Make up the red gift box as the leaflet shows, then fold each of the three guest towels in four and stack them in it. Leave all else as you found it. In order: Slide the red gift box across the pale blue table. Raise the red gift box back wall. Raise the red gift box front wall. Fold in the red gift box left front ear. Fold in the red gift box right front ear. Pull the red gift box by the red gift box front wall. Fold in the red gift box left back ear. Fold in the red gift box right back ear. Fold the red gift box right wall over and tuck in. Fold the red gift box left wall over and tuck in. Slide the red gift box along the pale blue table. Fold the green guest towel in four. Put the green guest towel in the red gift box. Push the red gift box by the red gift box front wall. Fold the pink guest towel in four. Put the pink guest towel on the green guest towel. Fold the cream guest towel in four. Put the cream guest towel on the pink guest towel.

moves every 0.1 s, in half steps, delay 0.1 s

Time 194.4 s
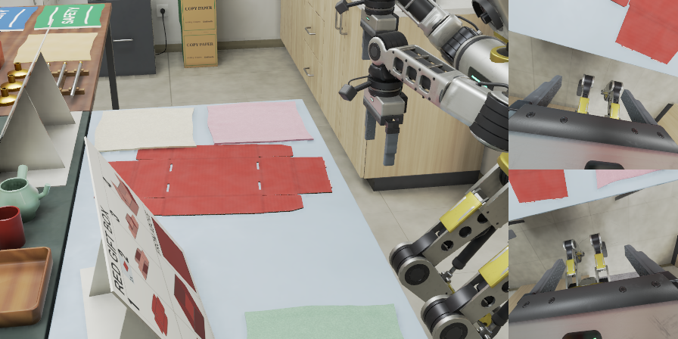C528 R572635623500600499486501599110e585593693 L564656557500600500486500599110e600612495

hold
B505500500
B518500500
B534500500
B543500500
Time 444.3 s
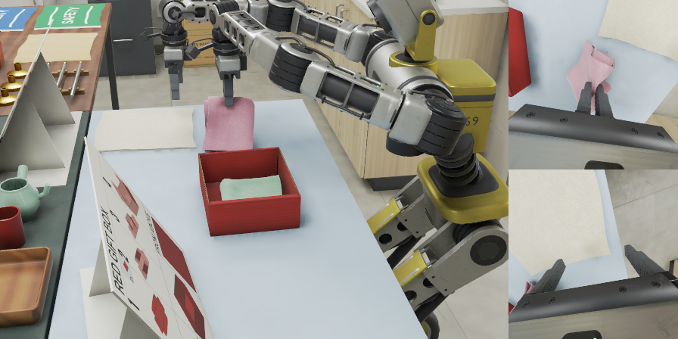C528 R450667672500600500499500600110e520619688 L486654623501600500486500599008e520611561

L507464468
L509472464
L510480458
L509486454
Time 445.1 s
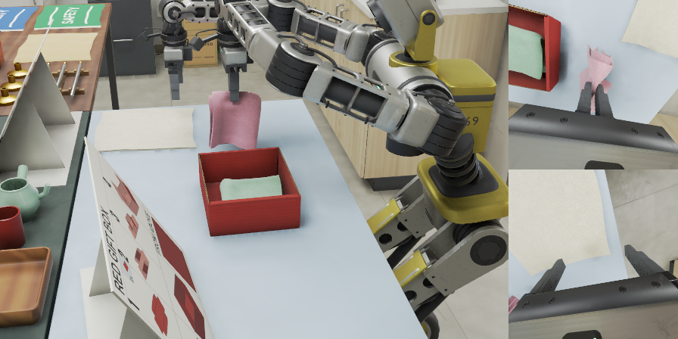C528 R450667672500600500499500600110e520619688 L490647605500600500486500599008e518606540

L505496472
L503498487
hold
L500500500
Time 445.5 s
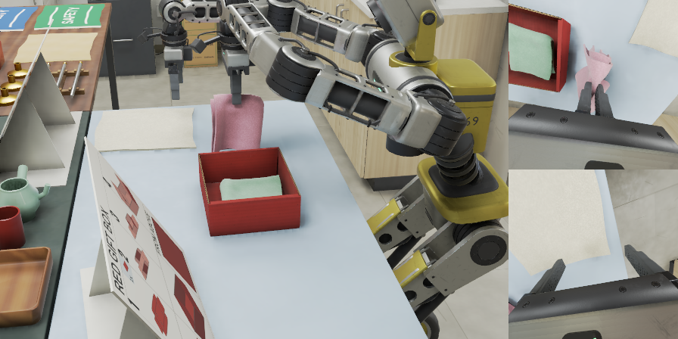C528 R450667672500600500499500600110e520619688 L490646601501600500486500599008e518605536

hold
hold
hold
hold
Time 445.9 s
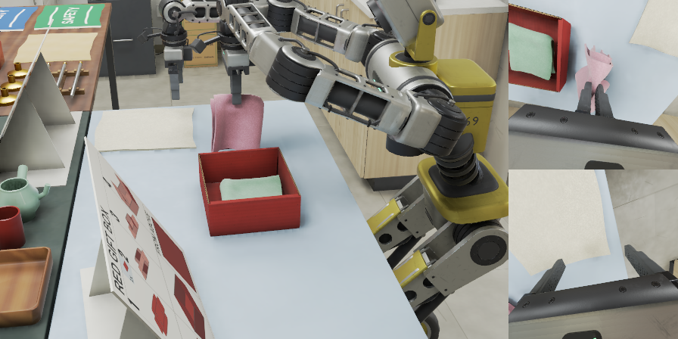C528 R450667672500600500499500600110e520619688 L490646601501600500486500599008e518605536

hold
hold
hold
hold
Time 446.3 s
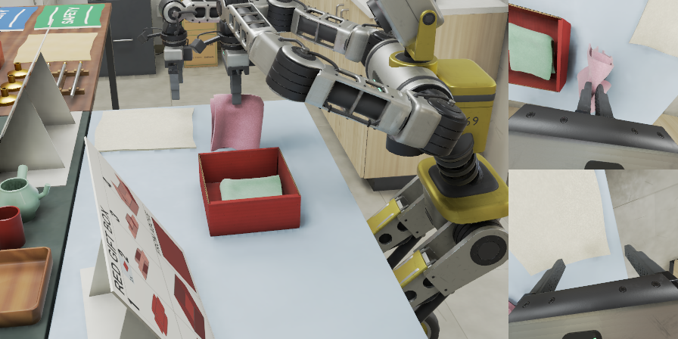C528 R450667672500600500499500600110e520619688 L490646601501600500486500599008e518605536

hold
hold
hold
hold
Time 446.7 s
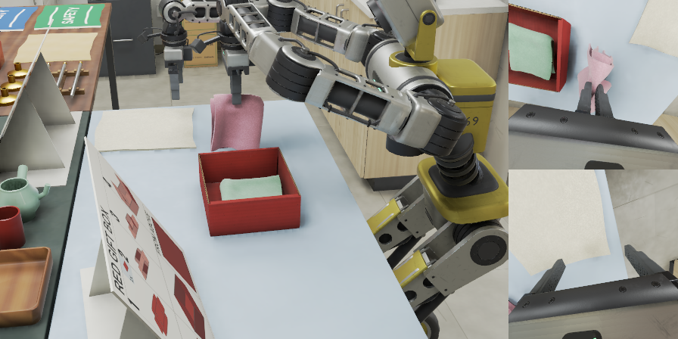C528 R450667672500600500499500600110e520619688 L490646601501600500486500599008e518605536

hold
hold
L500500497
L501500492
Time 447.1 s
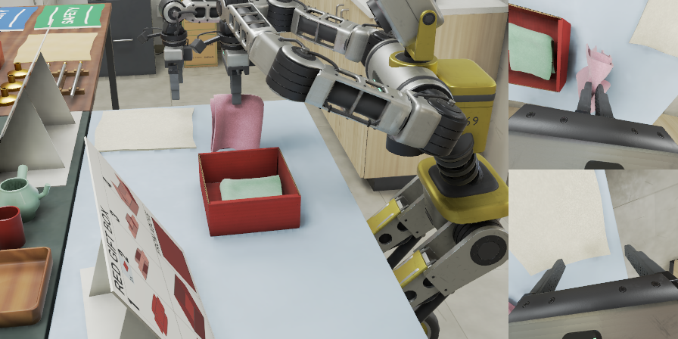C528 R450667672500600500499500600110e520619688 L490646601501600500486500599008e518605536

L502500480
L504502471
L505502462
L504502458
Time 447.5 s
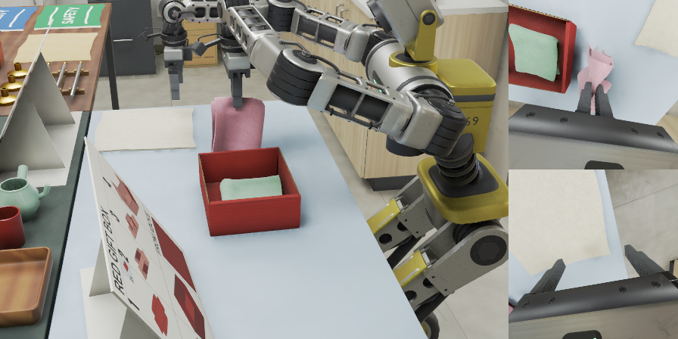C528 R450667672500600500499500600110e520619688 L491647594500600500486500599008e518606529

L504502458
L507502458e509496461
L507500458
L504500458
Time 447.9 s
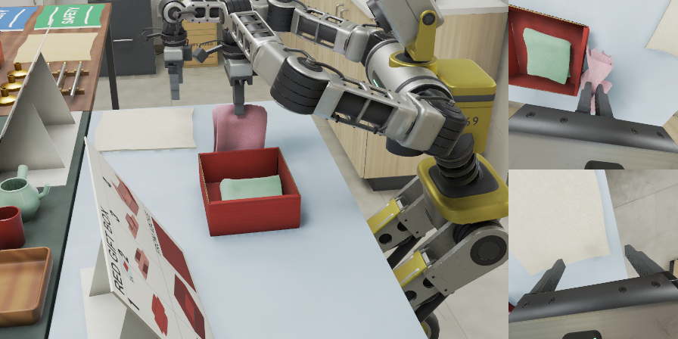C528 R450667672500600500499500600110e520619688 L492647585500600500486500599008e520606520

L505504459
L505508459
L505512459
L507514461
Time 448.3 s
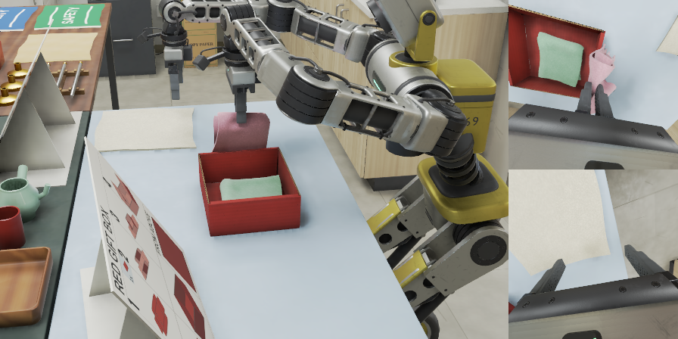C528 R450667672500600500499500600110e520619688 L493649577501600500486500599008e522608512

L505516462
L505516462
L505518462
L506520464
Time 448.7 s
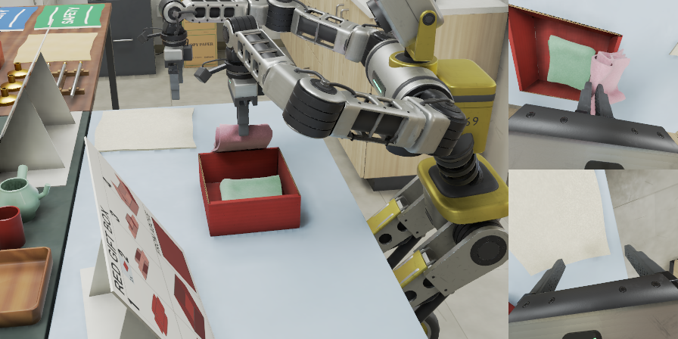C528 R450667672500600500499500600110e520619688 L494652569500600500486500599008e525610504

L506524466
L504528468
L504530471
L504530471
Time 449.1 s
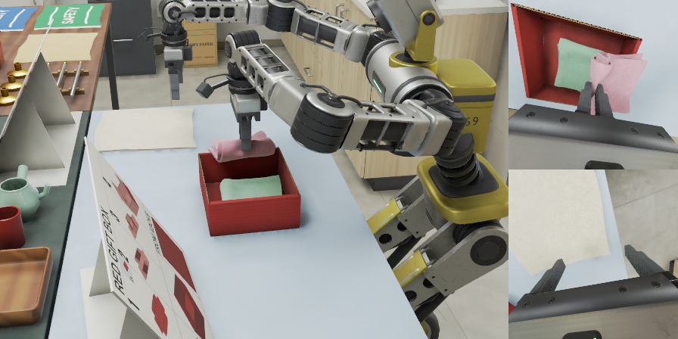C528 R450667672500600500499500600110e520619688 L496658561501600500486500599008e527614497

L504528471
L504522476e513508479
L503516485e510502487
L501508492
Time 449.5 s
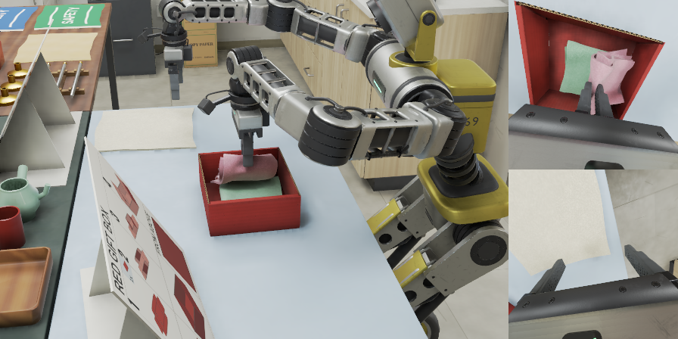C528 R450667672500600500499500600110e520619688 L496664556501600500486500599008e530616493

hold
hold
L500500500
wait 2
L501504494
L503508487
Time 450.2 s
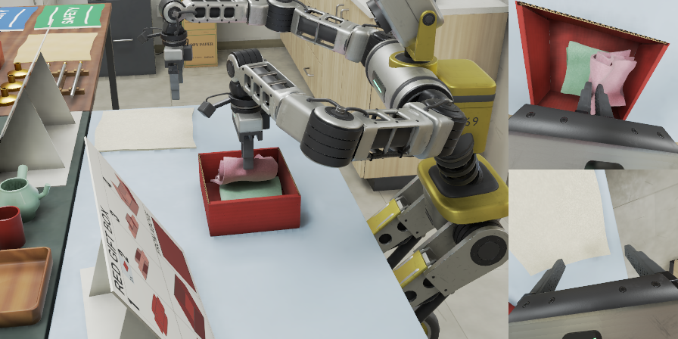C528 R450667672500600500499500600110e520619688 L496664555501600500486500599008e530617492

L503512479
L504514476
L504516473
L504516473
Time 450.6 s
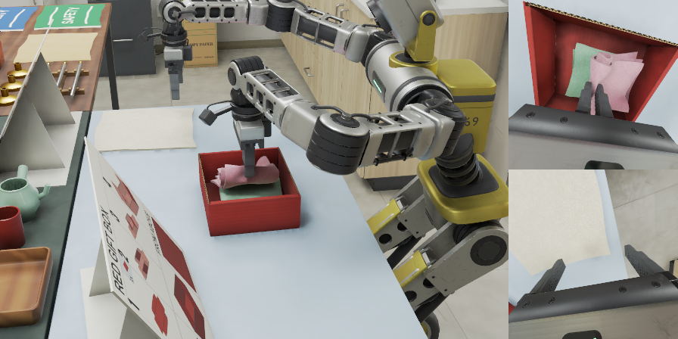C528 R450667672500600500499500600110e520619688 L497667550501600500486500599008e533619488

L504518476501500502500
L503520479503500500500
L505522481506500501500
L503522482508500501500
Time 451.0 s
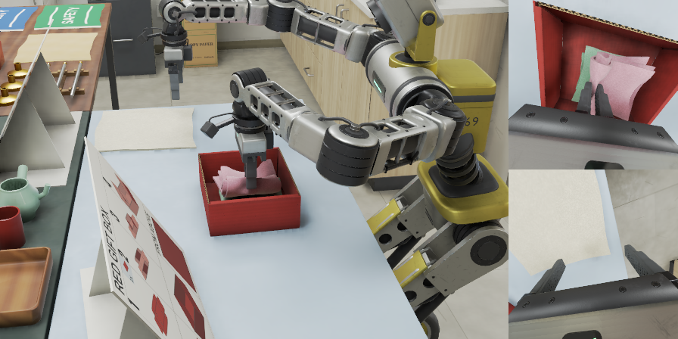C528 R450667672500600500499500600110e520619688 L498672545500600504486496599008e537622484

L501520486
L501514492506500501500
L500506497
L500502497
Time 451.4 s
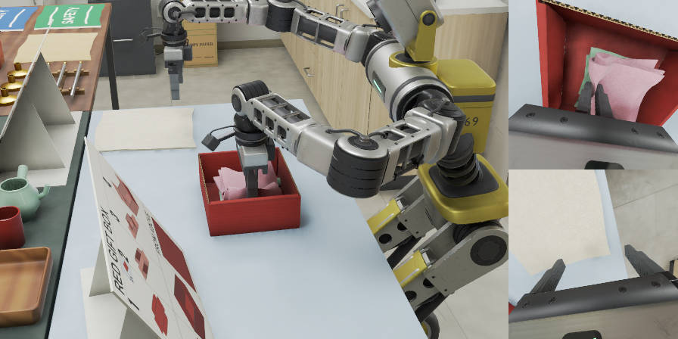C528 R450667672500600500499500600110e520619688 L498674544500600507486493599008e540624481

hold
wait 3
L501502494
L501502492500500500518
L502500490
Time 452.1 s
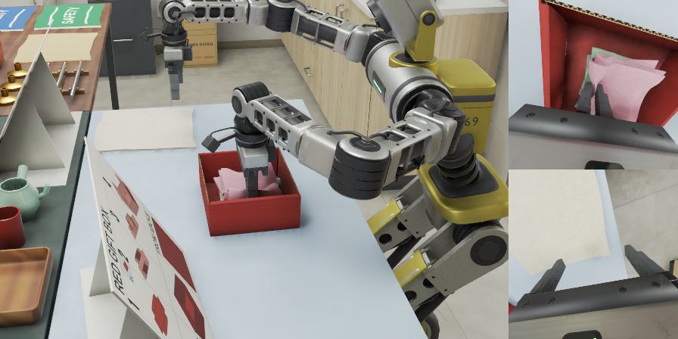C528 R450667672500600500499500600110e520619688 L498675542500600507486493599024e540625480

L501498492500500500524
L501494494
L501488494
L502476496497500500500
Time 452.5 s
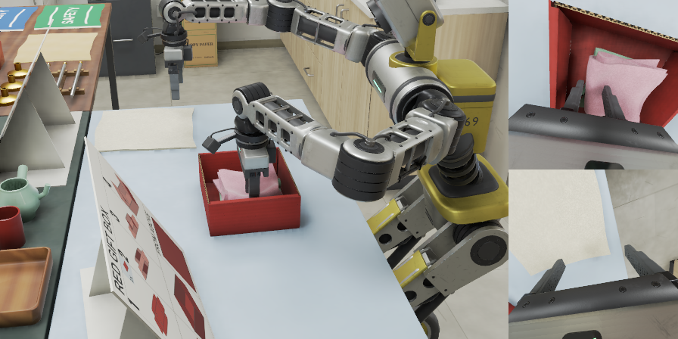C528 R450667672500600500499500600110e520619688 L499673541500600507486493599035e542625479

L500464500494500499500
L500452503493496498500
L504444507493492498500e488466517
L505448512492488499500e488462520
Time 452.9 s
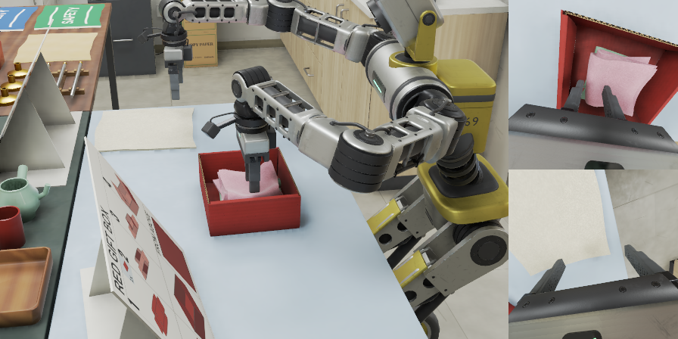C528 R450667672500600500499500600110e520619688 L499663541501600503483497598035e540619482

L507458515494484499500
L505476509
L503492503500496500500
hold
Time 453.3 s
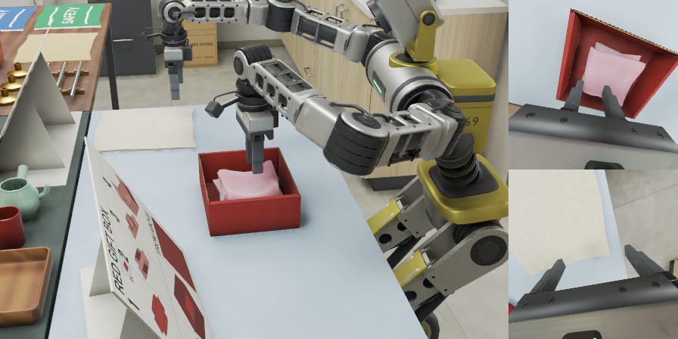C528 R450667672500600500499500600110e520619688 L500658544501600500476500597035e539615484

hold
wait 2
R503504487
R504506473
R507510458500498500500
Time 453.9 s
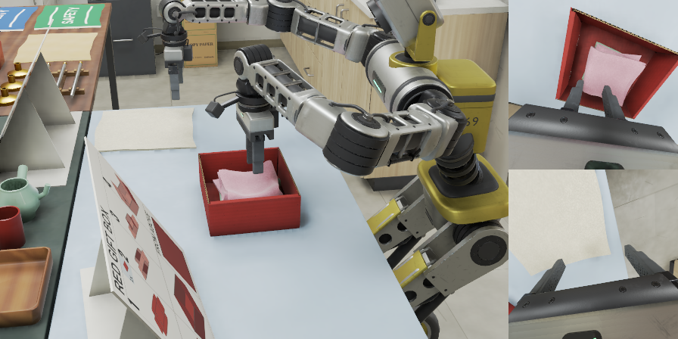C528 R450668670500600500499500600110e520619687 L500658544501600500476500597035e538616484

R511512447500496500500
R512514443500496500500
R512514443500496500500
R511514441
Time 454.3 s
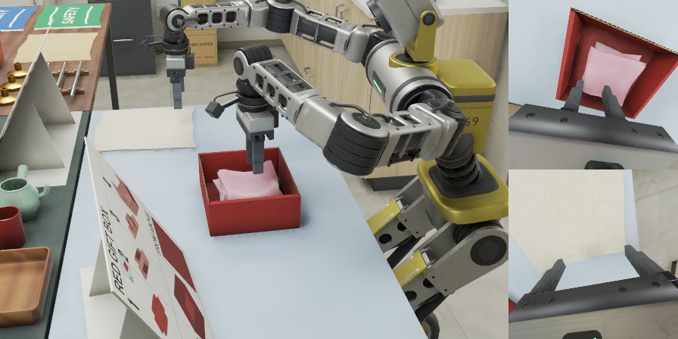C528 R452671659500600500497500600110e519620686 L500658544501600500476500597035e538616484

R511514441500498500500
R511516441500496500500
R511520447500496500500e489498481
R510530455
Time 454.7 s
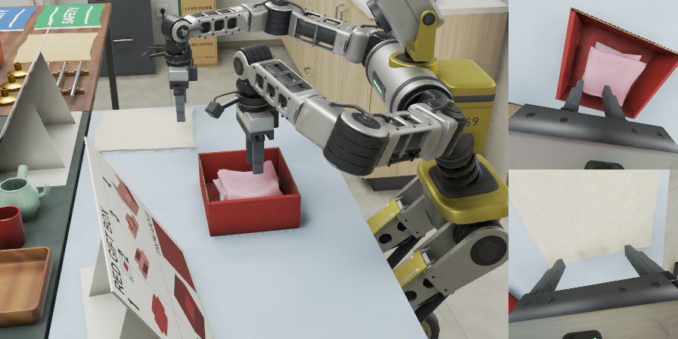C528 R455675645500600500494500600110e517620682 L500658544501600500476500597035e538616484

R506540466500498500500
R505540478
R504530486
R502516493
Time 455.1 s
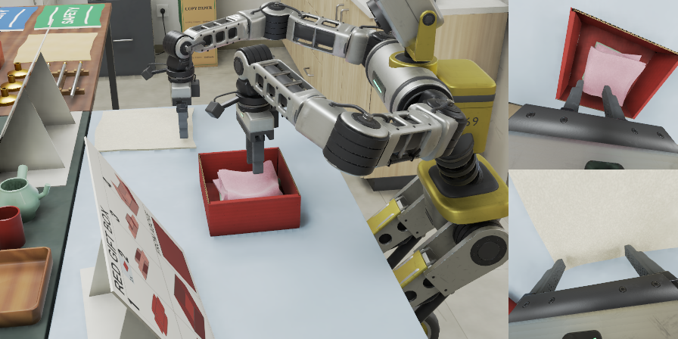C528 R456682640500600501493500600110e515623680 L500658544501600500476500597035e538616484

hold
hold
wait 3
R498500501
hold
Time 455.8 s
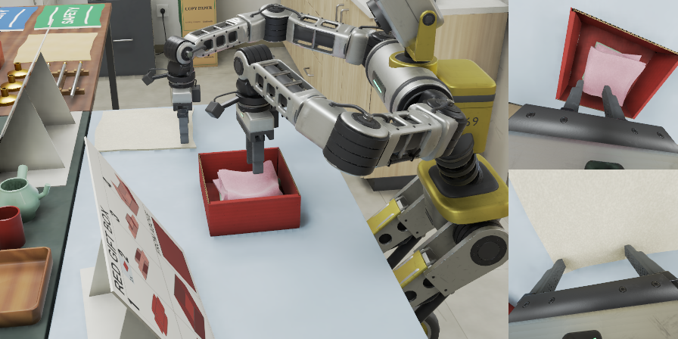C528 R456683639500600500493500600110e515623680 L500658544501600500476500597035e539616484

hold
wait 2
R500502500
R500504500
hold
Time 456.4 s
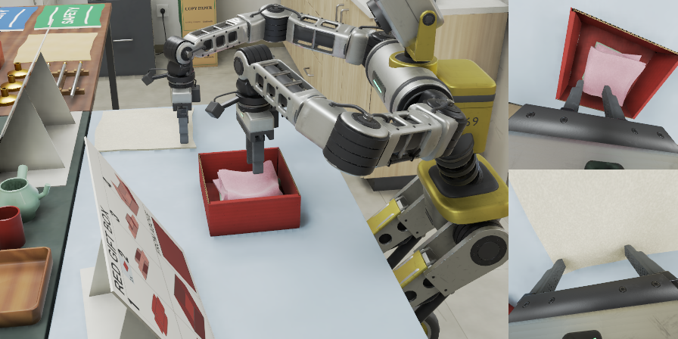C528 R456683639500600500493500600110e515624680 L500658544501600500476500597035e539616484

R500502500
R500504500
hold
R500504500
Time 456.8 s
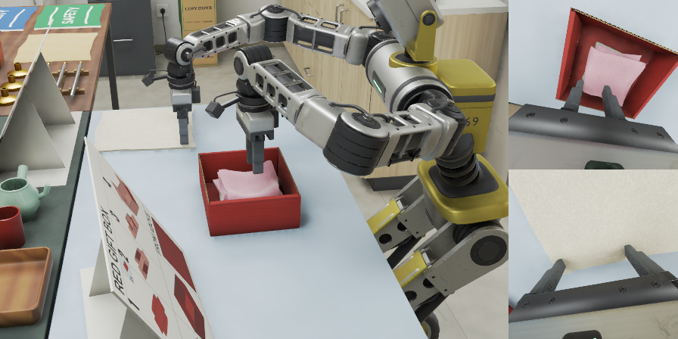C528 R456684639500600500493500600110e515624680 L500658544501600500476500597035e538616484

R506504498
R518504493500498500500
R532504489
R546506483
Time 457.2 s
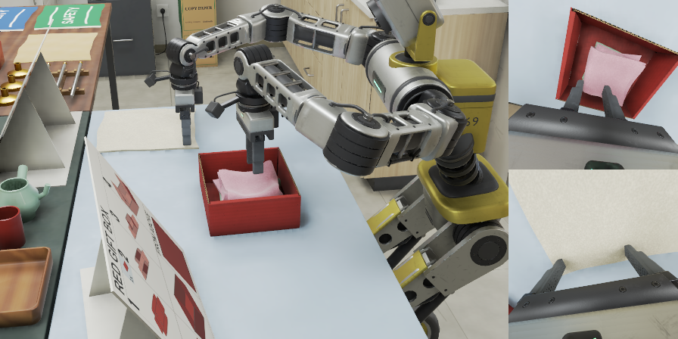C528 R460684638500600500492500600110e516624682 L500658544501600500476500597035e538616484

R554506481502498499500
R559506480
R559506480502498499500
R559506480
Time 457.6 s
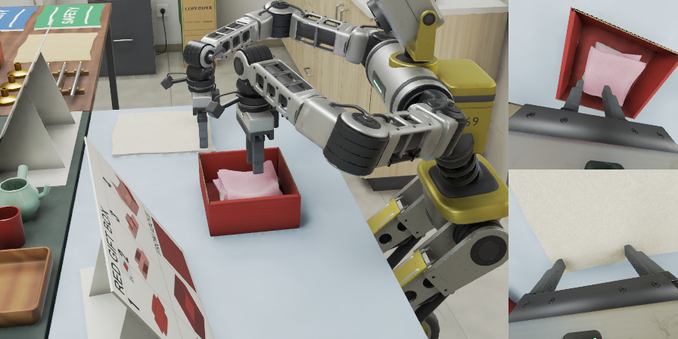C528 R471684633499600500491500600110e519623687 L500658544501600500476500597035e538616484

R559506480502498499500
R559506480
R559506480500496497500
R559506480
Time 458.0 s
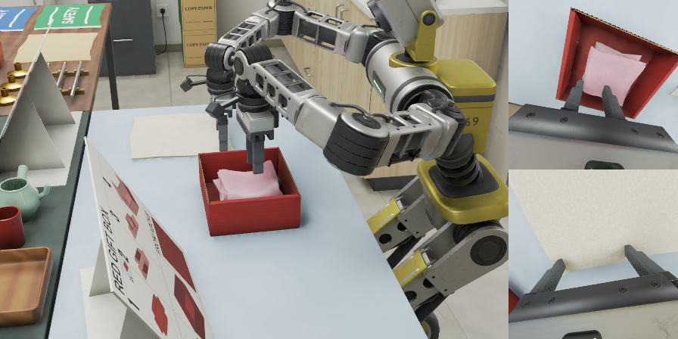C528 R485684628500600500489500599110e521622690 L500658544501600500476500597035e538616484

R559506480502498499500
R559506480502498499500
R560506479
R560506479502498499500
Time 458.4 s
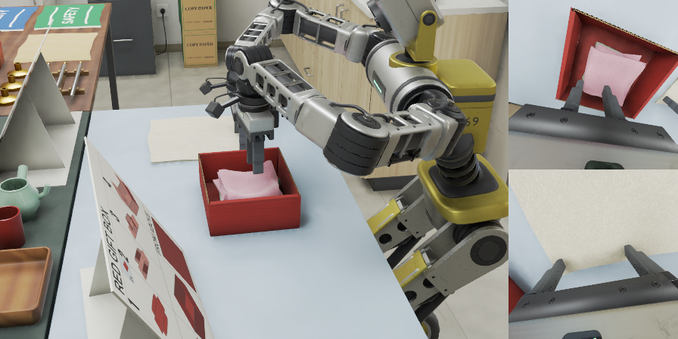C528 R496684624499600500489500599110e522621691 L500658544501600500476500597035e538616484

R559506480502496499500
R559506480
R559506480
R559504480502498499500
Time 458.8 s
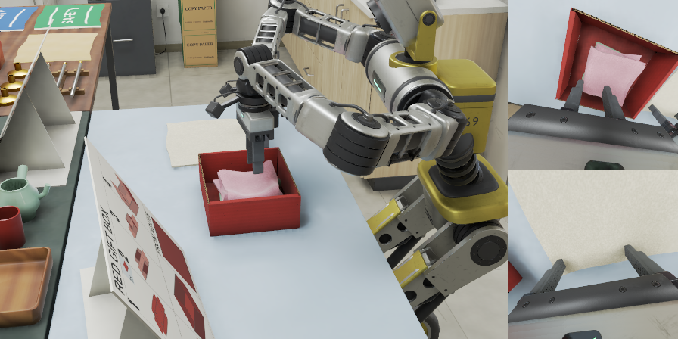C528 R508684620499600500487500599110e521621690 L500658544501600500476500597035e538616484

R553504482
R543506486502498499500
R528506490
R513504497
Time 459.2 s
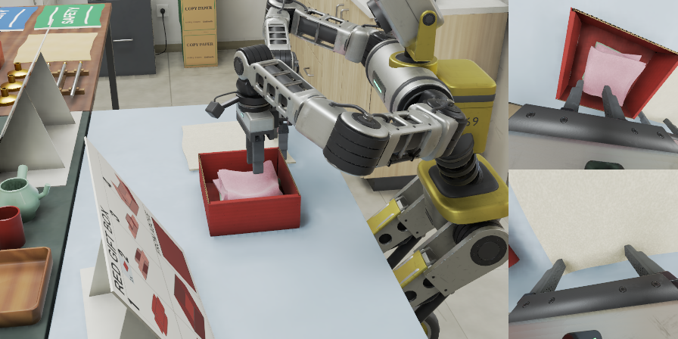C528 R517684616499600500486500599110e520620688 L500658544501600500476500597035e538616484

hold
hold
R501490502502500499500 L495500507500494500500
R498474501502504499497 L490500516500488500500
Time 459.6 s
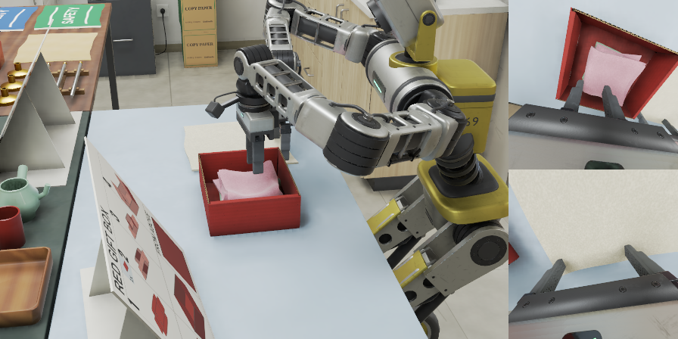C528 R517683617500600500486500599110e520620688 L500658544501600500474500597035e538615484

R491464505502510499500 L485500526500480500500
R485462510502516499496 L481502531500474500500
R475476513500522500500 L480502535500472500500
R469492516500524500494 L480500535500472500500
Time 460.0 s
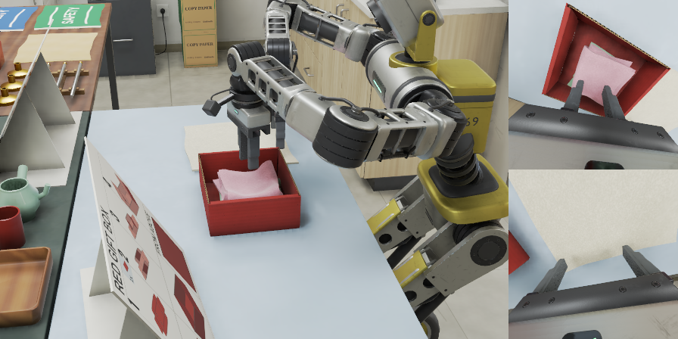C528 R514676618501600500498500600103e522617690 L496658550501600500457500590035e533614490

R467498520500526500500 L480500535500472500500
R465498521500528500495 L481502534498472501500
R464500519500528500500 L481502534498472501500
R464500519501528502494 L480500532500472500500
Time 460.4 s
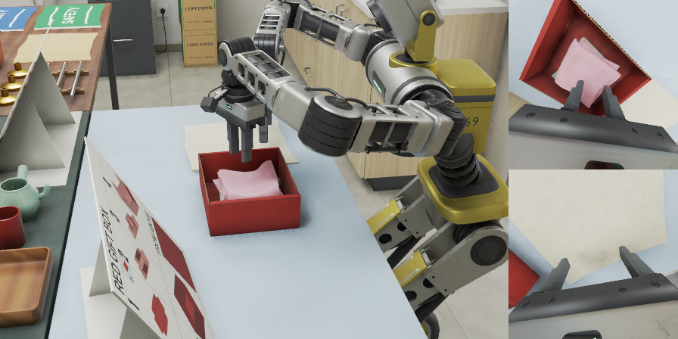C528 R505676623501600500521499598085e523618692 L491658559501600500437501577035e528612497

R467500520501528502500e508494509 L478500533501472502500
R467498520500526500495 L480502535501474502500
R464498519500526500500 L481502534500474500500
R464500519500528500494 L481502534500472500500
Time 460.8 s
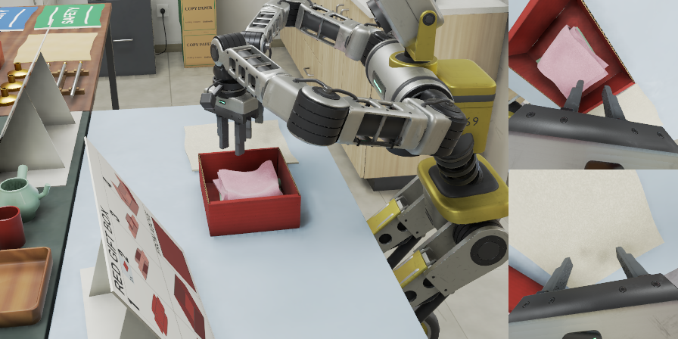C528 R498676627501600501538499592081e525617694 L487658565501600500424501565035e524611504

R466500518501528502500 L480500535500472500500
R467498520501526502495 L478500533500472500500
R467498520500526500500 L480500532501472502500
R464500519500528500495 L481502534500472503500e489488537
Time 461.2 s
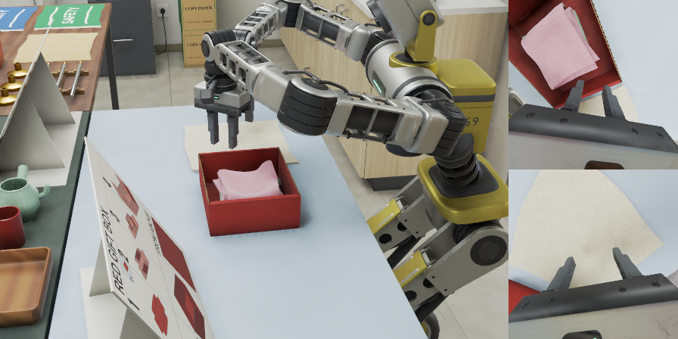C528 R491675631501600501556499583070e525618694 L483658573501600500412501547035e521611512

R464500519501528502500 L481502534498472501500
R467498520501526502494 L480500535500472500500
R466498518500526500500 L478500533500472500500
R466500518498528501495 L481502534501472502500
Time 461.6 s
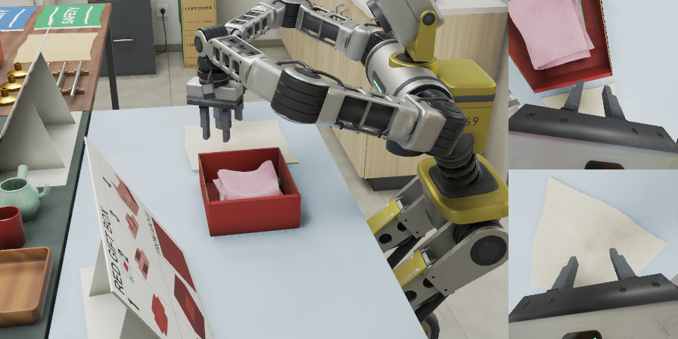C528 R483675636501600501572499569059e524618694 L478659580501600500404501527035e518609521

R466500518498528501500 L481502534501474502500
R464498519501526502494 L481500534500474500500
R464498519501526502500 L480500535500472500500
R467500520500528500495 L480506532500472500500
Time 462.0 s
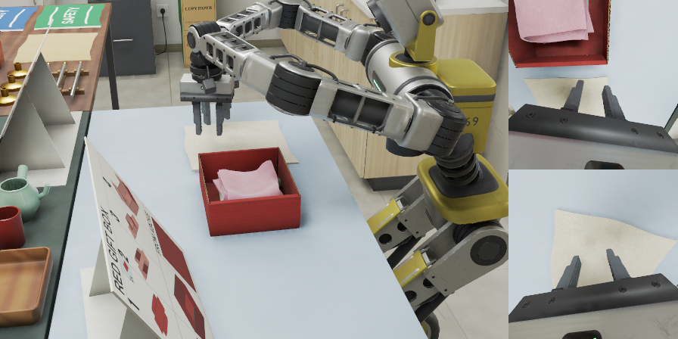C528 R475675640501600501585499553048e524619693 L474659588501600500400501506035e517609530

R467500520500528500500 L480520529498474501500
R466498518501526502494 L480538527498478501500
R464498519501526502500e494494489 L484554521501482502500
R466502518500526500500e493496488 L487564516501486502500
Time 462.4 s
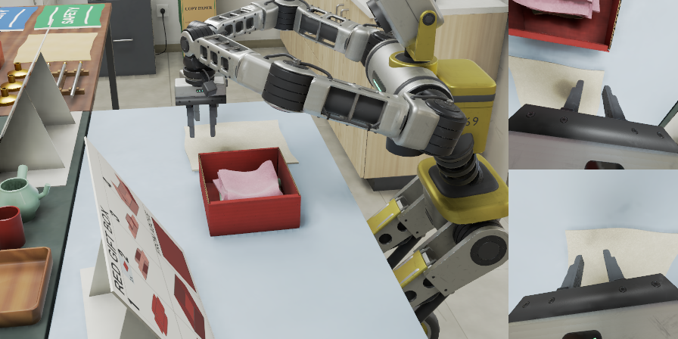C528 R468675644501600501594499534037e522619691 L470666594500600499401500489035e515613537

R470516517500526500500 L492568509
R475534513500524500500 L497566503500498500500
R481538508501518502500 L499554498
R488532505501510502500 L500538500
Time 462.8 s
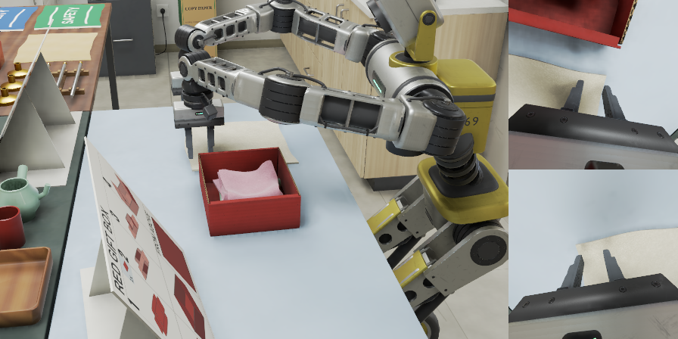C528 R462680647501600501598499517037e520621689 L469680595500600499401500486035e513620538

R494518502 L500520500
R500508500500502500500
hold
hold
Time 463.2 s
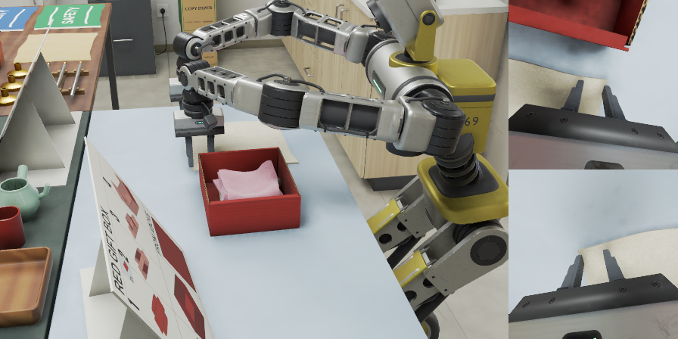C528 R462683647501600501599499515037e520622688 L469683595500600499401500486035e513622538

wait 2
L500500500
R498502501 L500504500
R498508501 L500510500
R500510500 L500510500
R500508500 L500508500
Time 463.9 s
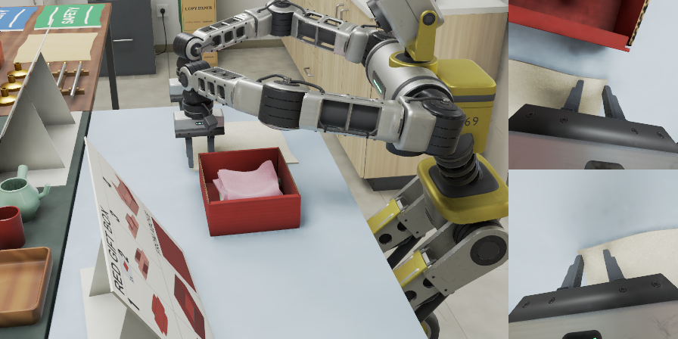C528 R462684647501600501599499515037e520623689 L469684595500600499401500486035e513622538

R500508500500500500497 L500508500
R500508500
R500508500 L500508500
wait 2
R500510500500500500496 L500508500500500500496
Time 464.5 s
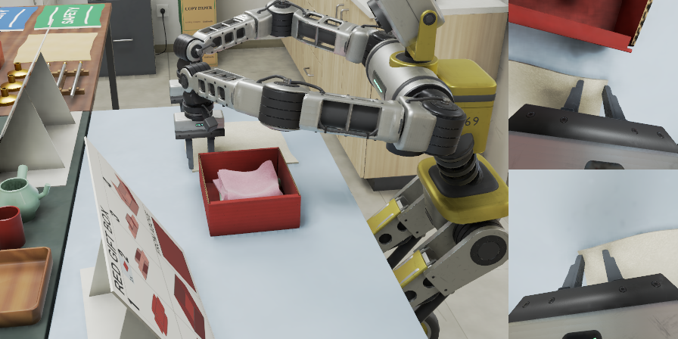C528 R462684647500600501599500515034e520623689 L469684595500600500401500486035e513622538

L503508500
R503508500499500498496 L503508500500500500496
L503508500
R506510501500500500496 L503508500500500500496
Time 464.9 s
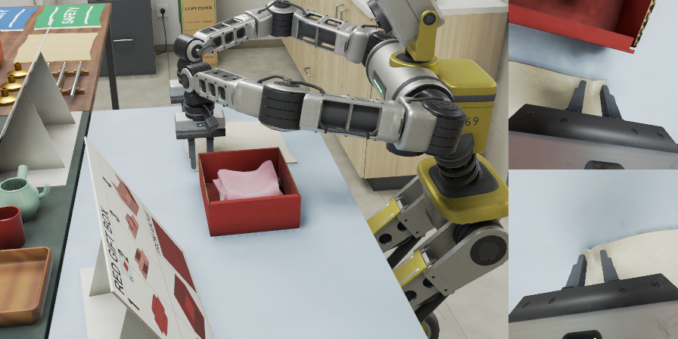C528 R462684647500600500599500515026e520623689 L470684595500600500401500486027e513622537

L506508501
R505508503500500497496 L506508501499500498496
R505510503
R504510502502500499496 L503510500499500498496
